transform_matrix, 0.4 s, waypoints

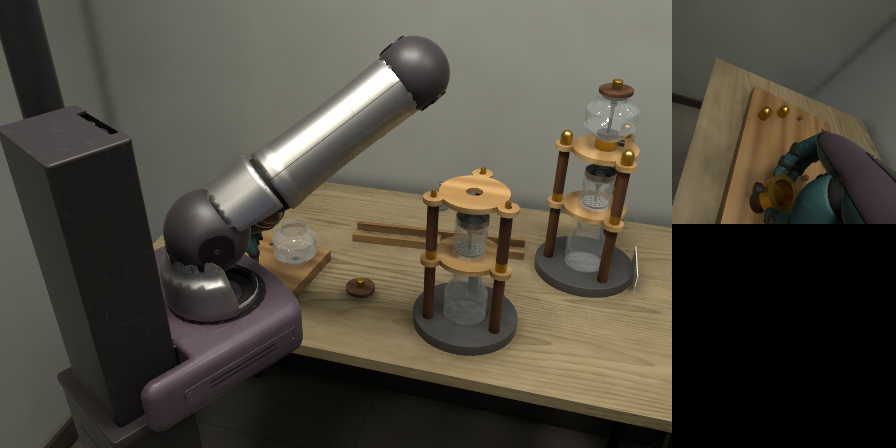R 269 249 85, 0 0 -100, -1 100 0, 31, tips 16 23 124, 24 69 125, 5 70 125, -9 41 57, -21 41 52. Base. Camera -327 -701 848, 56 64 -52, 74 -68 -3
matrix: -1.000 -0.010 0.003 0.269 -0.010 1.000 -0.004 0.249 -0.003 -0.004 -1.000 0.085; gripper: 0.031; thumb: 0.016 0.023 0.124; index: 0.024 0.069 0.125; middle: 0.005 0.070 0.125; ring: -0.009 0.041 0.057; little: -0.021 0.041 0.052
base: 0.000 0.000 0.000

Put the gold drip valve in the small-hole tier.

matrix: -1.000 -0.010 0.003 0.270 -0.010 1.000 -0.004 0.249 -0.003 -0.004 -1.000 0.106; gripper: 0.016; thumb: 0.016 0.039 0.120; index: 0.023 0.060 0.124; middle: 0.006 0.061 0.122; ring: -0.010 0.042 0.057
